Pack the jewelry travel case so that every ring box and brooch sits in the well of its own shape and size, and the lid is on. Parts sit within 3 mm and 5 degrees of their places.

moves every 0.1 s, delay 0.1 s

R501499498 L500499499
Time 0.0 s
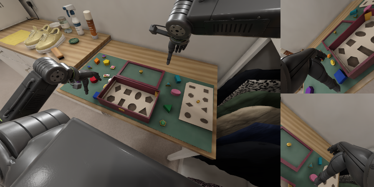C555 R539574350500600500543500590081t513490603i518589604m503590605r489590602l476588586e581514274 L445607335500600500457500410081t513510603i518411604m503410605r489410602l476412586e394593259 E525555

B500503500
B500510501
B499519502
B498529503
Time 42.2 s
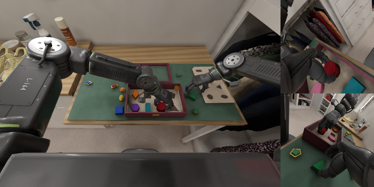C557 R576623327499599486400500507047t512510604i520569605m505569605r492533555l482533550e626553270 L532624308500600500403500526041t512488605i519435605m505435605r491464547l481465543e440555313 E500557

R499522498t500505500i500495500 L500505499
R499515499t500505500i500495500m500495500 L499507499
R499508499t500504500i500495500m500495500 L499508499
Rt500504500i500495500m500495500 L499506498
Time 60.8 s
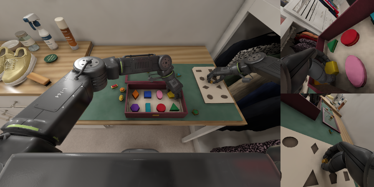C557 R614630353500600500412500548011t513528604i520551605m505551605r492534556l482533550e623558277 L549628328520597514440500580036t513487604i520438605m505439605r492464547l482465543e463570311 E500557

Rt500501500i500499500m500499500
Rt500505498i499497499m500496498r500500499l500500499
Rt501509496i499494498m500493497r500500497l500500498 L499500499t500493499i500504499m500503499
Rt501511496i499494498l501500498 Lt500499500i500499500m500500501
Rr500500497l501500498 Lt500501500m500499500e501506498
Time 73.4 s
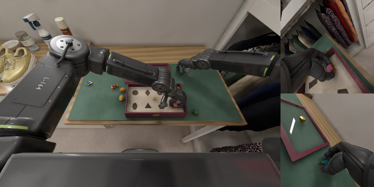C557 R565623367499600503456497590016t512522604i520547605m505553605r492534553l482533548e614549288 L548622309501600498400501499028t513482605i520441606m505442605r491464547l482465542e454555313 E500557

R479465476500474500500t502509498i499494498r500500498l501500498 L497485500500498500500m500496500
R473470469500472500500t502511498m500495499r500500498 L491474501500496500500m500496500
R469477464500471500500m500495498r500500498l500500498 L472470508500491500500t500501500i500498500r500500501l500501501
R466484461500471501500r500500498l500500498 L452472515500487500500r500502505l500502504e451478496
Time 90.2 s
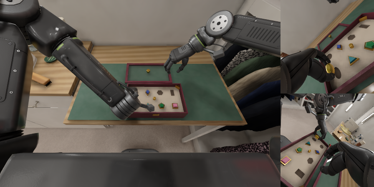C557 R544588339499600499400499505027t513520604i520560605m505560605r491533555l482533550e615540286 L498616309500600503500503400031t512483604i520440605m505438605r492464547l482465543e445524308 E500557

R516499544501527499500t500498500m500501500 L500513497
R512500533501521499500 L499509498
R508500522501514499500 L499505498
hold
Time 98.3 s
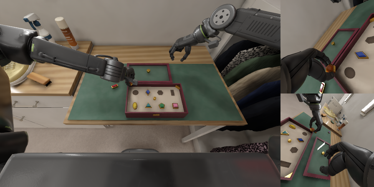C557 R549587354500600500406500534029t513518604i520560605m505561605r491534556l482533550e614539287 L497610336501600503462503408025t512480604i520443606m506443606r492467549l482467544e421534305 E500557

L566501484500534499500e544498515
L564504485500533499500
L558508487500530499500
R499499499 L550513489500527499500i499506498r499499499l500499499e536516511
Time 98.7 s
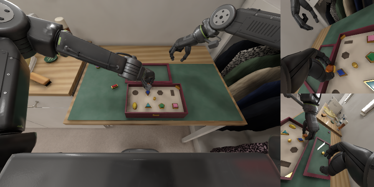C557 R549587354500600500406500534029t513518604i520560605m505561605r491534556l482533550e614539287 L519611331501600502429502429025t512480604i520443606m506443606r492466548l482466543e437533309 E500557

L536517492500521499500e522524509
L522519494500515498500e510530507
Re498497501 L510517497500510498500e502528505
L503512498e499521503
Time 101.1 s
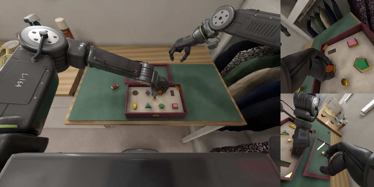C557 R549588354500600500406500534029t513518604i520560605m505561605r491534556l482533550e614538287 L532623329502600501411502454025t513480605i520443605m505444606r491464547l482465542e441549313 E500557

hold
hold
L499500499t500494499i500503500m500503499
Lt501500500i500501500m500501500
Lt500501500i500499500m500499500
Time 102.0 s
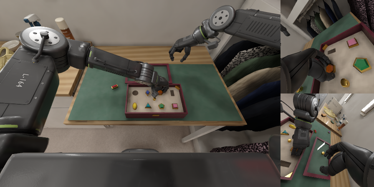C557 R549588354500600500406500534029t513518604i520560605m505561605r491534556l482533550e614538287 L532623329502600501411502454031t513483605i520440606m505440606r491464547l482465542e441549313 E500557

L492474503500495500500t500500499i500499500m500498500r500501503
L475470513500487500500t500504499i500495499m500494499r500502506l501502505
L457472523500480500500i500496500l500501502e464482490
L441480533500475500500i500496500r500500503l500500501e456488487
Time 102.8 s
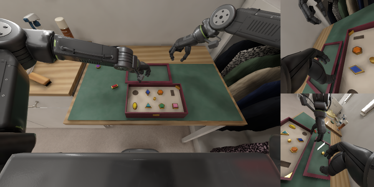C557 R549588354500600500406500534029t513518604i520560605m505561605r491534556l482533550e614538287 L503610347502600501441502419043t513488604i520433605m505433605r491466555l482467548e420541305 E500557

R470499496500506500500 L428500541501470501500r500500501l500500501
R449499494501510500500 L428500541500470501500l500500501
R433499492501513500500 L427500541500470501500l501500501
R422500491501515501500e458472526 L427500541500470500500e482504490
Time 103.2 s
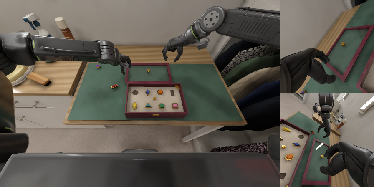C557 R535587353500600500410500543029t513518604i520560605m505561605r491534556l482533550e608534292 L479610361501600502472502404043t513488604i520433605m505433605r491466555l482467549e409542300 E500557

R417499490501516502500e447466527 L427500541501470500500e487503493
R416499490501516502500e437463526 L427501541501469501500l500500501e493503495
R416499489501517502500 L428502541501470501500e498504499
R417501489501517501500 L430505540501470501500
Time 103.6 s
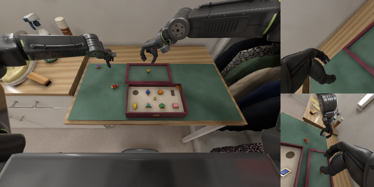C557 R507587350499600501419499559029t513518604i520560605m505561605r491534556l482533550e589522300 L454610375501600502507502400043t513488604i520433605m505433605r491466556l482467550e406543297 E500557

R417505490501517501500 L434510538500471501500
R420516490501516501500e425505520 L444518532500474501500
R425528491502517502500e432527522 L456525525501478501500
R438545493502517502500e440544522 L472528516501484501500
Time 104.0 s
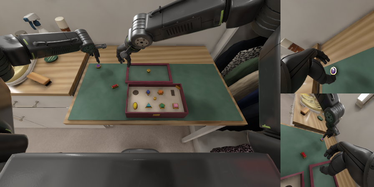C557 R481592347500600501432499574029t513518604i520560605m505561605r491534556l482533550e564520307 L435615386500600502537502407043t513488604i520433605m505433605r491466556l482467550e409548300 E500557

R451557494502517502500e448555519 L485526508501489501500
R467563495502515502500e462560515 L495517503501493501500
R479561496502514502500m500499500e475568512 L499508500
R490551497502511501500e487563508
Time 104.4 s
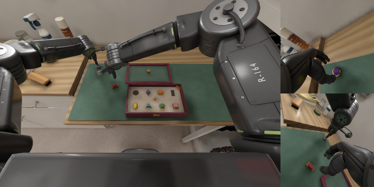C558 R467612345499600502447497585029t513518604i520560605m505561605r491534556l482533550e549539312 L431622389499600502546502411043t513488604i520433605m505433605r491466556l482467550e412552301 E500557

R497540498502508501500e496552505
R500524498e499533502
R501512499
hold
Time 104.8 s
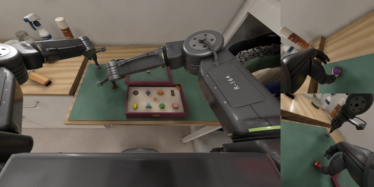C558 R465622345498600504453496588029t513518604i520560605m505560605r491534556l482533550e548552313 L431623389499600503547503412043t513488604i520433605m505433605r491466556l482467550e412552301 E500557

hold
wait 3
R502499498 L502499499
R503500498 L503499498
R503500499
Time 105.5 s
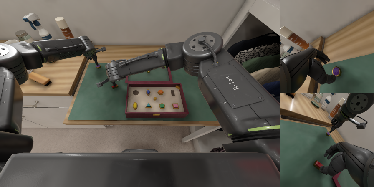C558 R466622345498600504453495588029t513518604i520560605m505560605r491534556l482533550e548552313 L431623389499600503547503412043t513488604i520433605m505433605r491466556l482467550e412552302 E500557

hold
R502499499
L501499499
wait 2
R501506499
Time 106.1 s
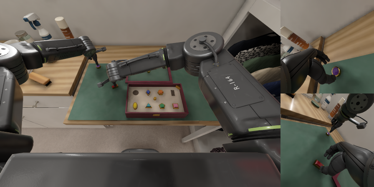C557 R466622345498600504453496588029t513518604i520560605m505560605r491534556l482533550e549552313 L431623389499600503547503412043t513488604i520433605m505433605r491466556l482467550e412552302 E500557

R502516499m500499500e502521499
R502523499t500504500i500496500m500495500e500527499
R502523500e501526498
R502518500500500500500t500504500i500496500m500495500e500517498
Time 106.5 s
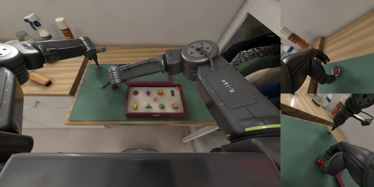C557 R466629345498600504453496588023t513521604i520557605m505556605r491534556l482533550e549560313 L431623389499600503547503412043t513488604i520433605m505433605r491466556l482467550e412552302 E500557

R501509499t500504500i500496500m500495500
R501504498i500496500m500495500
Rt500503500i500496500m500495500
R501500499t500504500i500496500m500500499
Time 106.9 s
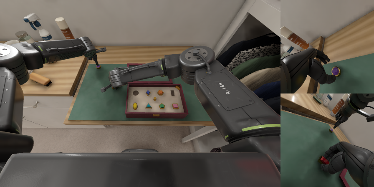C557 R466632345498600504453496588015t513524604i520552605m505551606r491534556l482533550e549562313 L431623389499600503547503412043t513488604i520433605m505433605r491466556l482467550e412552302 E500557

Rt500501500i499500500m500499499
Rt500505498i499498499m500496498r500500499l500500499
Rt500509497i499496498m500494498r500500497l501500498
R501496499500499500500t501511497i499495499m500494498
R502484499500496500500l501500498
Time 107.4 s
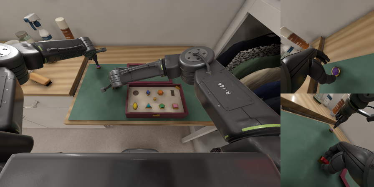C558 R466632345498600504453496588013t513525604i520552605m505551605r491534554l482533549e549562313 L431623389499600503547503412043t513488604i520433605m505433605r491466556l482467550e412552302 E500557

R507469498500492500500r500500498l501500498
R519455495500486500500i500495498m499494498r500500498e532467504
R535449492500481500500t500510497r500500498l500500498e550460501
R553454488500477500500e565462496
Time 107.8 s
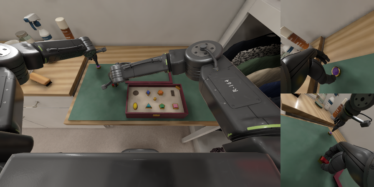C558 R470622345498600504443496582013t513525604i520551605m505551605r492534552l483533547e558553314 L431623389499600503547503412043t513488604i520433605m505433605r491466556l482467550e412552302 E500557

R567465486500475500500r500500498l500500498e576466488
R575479484499475500500e581474480
R579489483499475500500r500501498l500501498e578480473
R580495482499474500500e573483467
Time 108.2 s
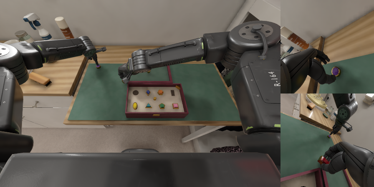C558 R491611341497600504423495563013t513525604i520551605m505550605r492533549l482533545e584543308 L431623389499600503547503412043t513488604i520433605m505433605r491466556l482467550e412552302 E500557

R581498482499474500500
R581499482499474500500
R580500483499475500500r500501499l500501499
R578503483499475500500
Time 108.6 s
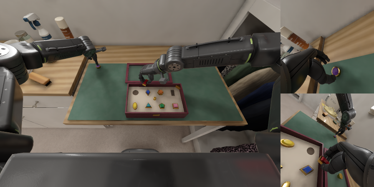C557 R518610335497600502407496537013t513525604i520551605m505550605r492534548l482534543e607541294 L431622389499600503547503412043t513488604i520433605m505433605r491466556l482467550e412552302 E500557

R575506483499476500500
R566511485499478500500
R553516487499481500500e522518472 L500499499
R535520491499485500500e510513487
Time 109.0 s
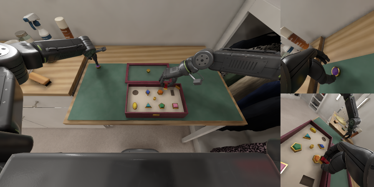C557 R542612331496600501401496512013t513525604i520551605m505550605r492535548l482535543e621550281 L431622389499600503547503412043t513488604i520433605m505433605r491466556l482467550e411552302 E500557

R520521495499490500500e503509496
R509516497
R504509498500498499500
R501504499
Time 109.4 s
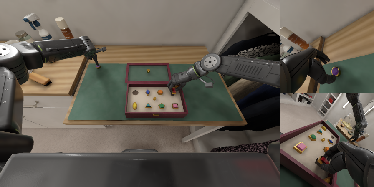C557 R549619329495600500400495501013t513525604i520551605m505550605r492535548l482535543e622553279 L431623389499600503547503412043t513488604i520433605m505433605r491466556l482467550e412552302 E500557

hold
hold
hold
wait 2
R499499498
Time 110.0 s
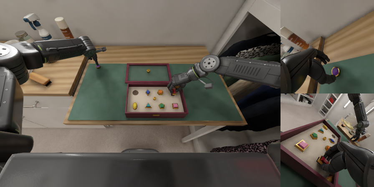C557 R549620329496600500400496500013t513525604i520551605m505550605r492535548l482535543e621553279 L431623389499600503547503412043t513488604i520433605m505433605r491466556l482467550e412552302 E500557

hold
R499499499
R499499499
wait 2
R499500499501497500500 L500509498
R498502499501495499500 L500518498t500497501i500503500m500503500
R498503499501495499500 L500523499t500495501i500505500m500505500
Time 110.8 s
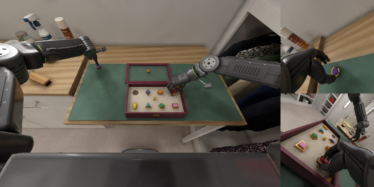C557 R549620329496600501400496499013t513525604i520551605m505550605r492535548l482535543e621553280 L431624389499600503547503412043t513488604i520433605m505433605r491466556l482467550e412554302 E500557

R498504499 L500522499i500505500m500505500
R499505499 L500515499t500495500i500505500m500505500
R500505499 L500508498t500495500i500506500m500505500
Lt500495500i500506500m500505500
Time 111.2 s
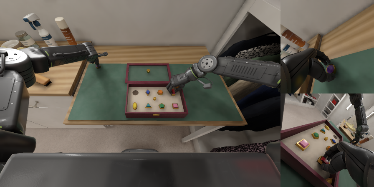C558 R549621329497600501400497495013t513525604i520551605m505550605r492535548l482535543e621554281 L431631389499600502547503412031t513483605i520440606m505439605r491466556l482467550e414557303 E500557

Lt499500500i500506500m500502500
Lt500496499i500502499
Lt500491498i499503499m500503499r500500498l500500499
Lt501486497i499505498m500505498l501500498
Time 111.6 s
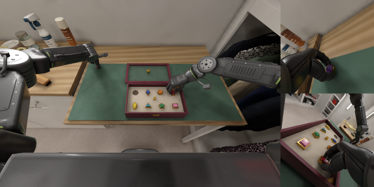C557 R549622329497600501400497495013t513525604i520551605m505550605r492535548l482535543e620554281 L431631389499600503547503412027t513482605i520443606m505441605r491466556l482467550e414557303 E500557

L500500499r500500497
Rt500506499i500498500m500497499 L500494499500502500500t501487497i499507498m500506498l501500498
R499500499t501500500i500499500m500499500 L500482498500505500500r500500498l500500498
Rt500499500i500501500m500501500e499500502 L504466494500511500500i499506499r500500498l500500498e487480493
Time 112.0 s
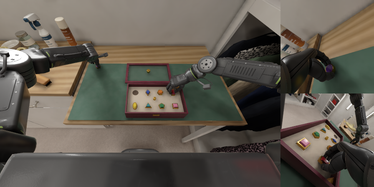C557 R549622329497600501400497495014t513525604i520552605m505551606r492535548l482535543e620554281 L431630389499600502545503411026t513480605i520443605m506441605r492466552l482467547e413556302 E500557

Rt500498500i500502500m500502500 L511451488500519500500r500500498l500500498e480470487
R500499498t500498500i500502500m500502500 L523446478500526500500
Rt500497500i500502500m500503500 L535450467500530500500r500500498l500499498
R500491500500501500500 L546462457500532500500
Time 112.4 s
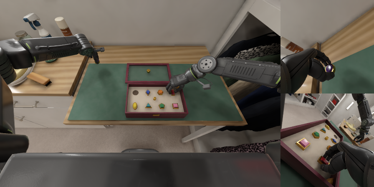C557 R549622329497600501400497495019t513523604i520554605m505554606r492535548l482535543e620554281 L438614383499600503520503402026t513480604i520443605m506441605r492466550l482466545e405546297 E500557

R498478503500502500500 L553475450500533500500
R489469515500504500500t500496500i500505500m500506500r500500502l500499501 L557486447499533499500r500499498l500499498e487491487
R476469533500507499500i500506500m500507499r500499503l500498505 L559493446499533499500e493492492
R464476550500510499500r500498504l500499503 L559497445499534499500e497494496
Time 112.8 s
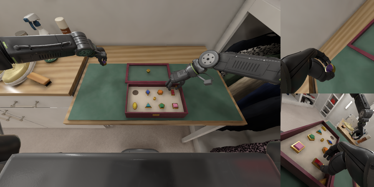C557 R545614334497600501400497499027t513519604i520559605m505559605r492535549l482534544e618551284 L456607367500600504483504402026t513480604i520443606m506441605r492466548l482465543e399542292 E500557

R456485562500512499500t500498500i500503500r500499505l500500502 L559499445499534499500e501495500
R453492566500512499500m500501500l501500501 L559500445499534499500r500499499e505496504
R452499566500512499500r500501503 L559501444499533500500e511496509
R455505562500512499500r500500502l500500501 L559504445499533500500
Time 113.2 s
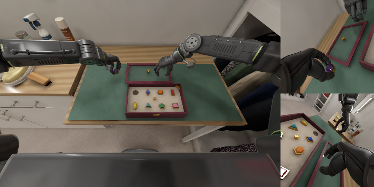C557 R531610355499600499401499513032t513517604i520561605m505562605r492534554l482533547e601549300 L476607348501600503447503416026t513480604i520443606m506441605r492465547l482465543e400541292 E500557

R459510556501511499500l500500501 L557507447499532500500
R468517544501510499500l500500501e446514525 L550513453499529499500
R478522529502507499500l500500501 L541519461499525499500
R488520515502505499500l500500501 L530524471499520499500
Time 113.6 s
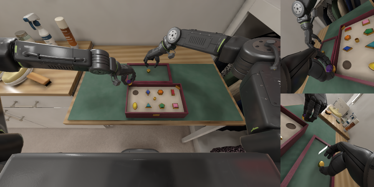C558 R519615372500600499403500524032t513517604i520562605m505562605r492534555l482533548e583554309 L493611333502600502421502438026t513480604i520443606m506441605r492465547l482465543e407542297 E500557

R495513506l500500502 L519525482500515499500
L510521490500510499500
L503514495
L501507498
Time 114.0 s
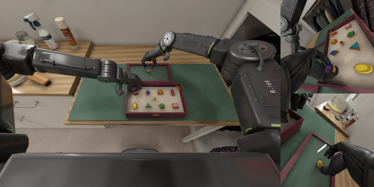C558 R518619374500600500403500526032t513517604i520562605m505562605r492534555l482533550e580556310 L498618328503600501413503450026t513480604i520443606m506441605r492465547l482465543e409546300 E500557

L500503499
hold
hold
hold
hold
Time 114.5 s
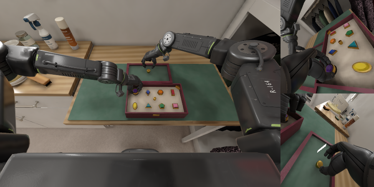C557 R518619374500600500403500526032t513517604i520562605m505562605r492534555l482533550e581556310 L498619329503600501413503450026t513480604i520443606m506441605r492465547l482465543e410547300 E500557

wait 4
R500509499 L500501499
R500519499500500501500t500502500i500497500m500498500 L500502499
R500524499t500504500i500495500m500496500 L500504499
R501523498t500504500i500495500m500496500 L501504499
R501515498500500500500t500504500i500495500m500496500 L501505498
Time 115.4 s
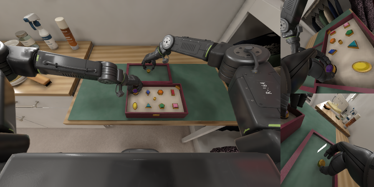C557 R518625374500600500403500526026t513520604i520558605m505559605r492534555l482533550e579561310 L498620329503600501413503450026t513480604i520443606m506441605r492465547l482465543e410547300 E500557

R500508498t499503500i500495500m500496500 L500505498
Rt499503500i500495500m500496500 Lt502488497i499507498m499507498r499499500
R500500499t500504500i500499500m500496500
Rt500499500i499499500m501500500
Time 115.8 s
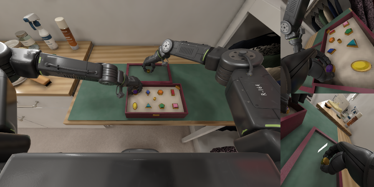C557 R518628374500600500403500526019t512522604i521553606m505555605r492534555l482533550e579562310 L498622329503600501413503450025t513480604i520443605m505442605r491464547l482465543e410549300 E500557

Rt501504499i499497499m500499499
Rt501509497i499494498m500497498r500500498l501500498
Rt500508498
Rt500508498r500500497
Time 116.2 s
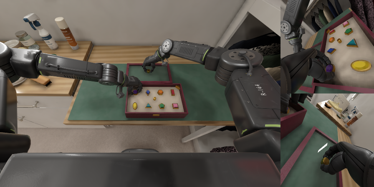C557 R518628374500600500403500526018t513523604i520553605m505554604r492534554l482533548e579562310 L498622329503600501413503450025t514480604i520443605m505442605r491464547l482465543e410549300 E500557

Rl500500498 Lt501491498i499505499m500505499
Rm500497499r500500498 L501500499t500497500i500502500m500502500
Rt500508498r500500498l500500498 L501501499t500501500i500499500m500499500
Rt500509498m500496499r500500498l500500498 L500500499t500501500i500499500
Ri499494499r500500498 Lt500501500i500498500m500498500
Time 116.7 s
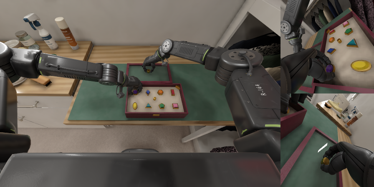C557 R518628374500600500403500526018t513523604i520553605m505554604r492533551l482533546e579562310 L498622329503600501413503450029t514482605i520442606m505441605r491464547l482465543e410549300 E500557

Rr500500498l500501498 L500498499t500502500i500497500m500497500
R500497499r500501498 L500495499i500498500
R500486499i499494498 L500484499t500507500i500492500m500493500r500500501l500500501e501485499
R500471498t501510498l500501499e504481500 L500470499499502500500t500509500i500490500m500491500r500502505l500502504
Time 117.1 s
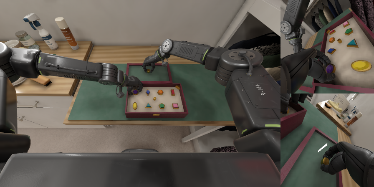C558 R518627374500600500403500526018t513523604i520553606m505554605r492534548l482534544e579561310 L498620329503600501413503450035t513485605i520438606m505437605r491464547l482465543e410547300 E500557

R501455494501500500500t501511497i499494498r499501499 L496452500499504501500t499507500r500501504l500501503
R502445487m500496498 L490438501500506501500r501502504l501501505
R503447475502500499500t501512497i499493498m500494498 L478433504500507501500r501502503
R504455463t502512497r500501499e530464486 L467436508500508501500r500501503l501501503
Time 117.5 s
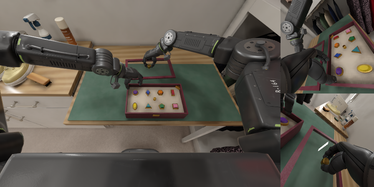C558 R518612370500600501403500526017t512524604i520552605m505554605r491535548l482535543e585551308 L494603330502600501411502455050t513492605i520430606m505429605r492467553l482467548e406533295 E500557

R505469451501500499500e534467481 L457450511499508501500
R506482444501500500500e533471479 L453465512499508501500l500500501
R506492439501500500500 L457480511499506501500r500500501
R507497438501500500500 L465490509500505501500
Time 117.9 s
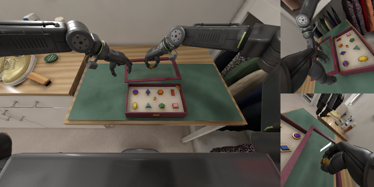C557 R520604354501600504404500526017t512523604i521552605m506554605r492536547l482535543e597539301 L480588334501600500407501463050t513492605i520430606m505429605r492467554l482467550e397533286 E500557

R507499437501500499500 L479496505r500499501
R507499437e521479478 L490498502
R507500437500499499500e522486478
R507501440500499500500e521498480
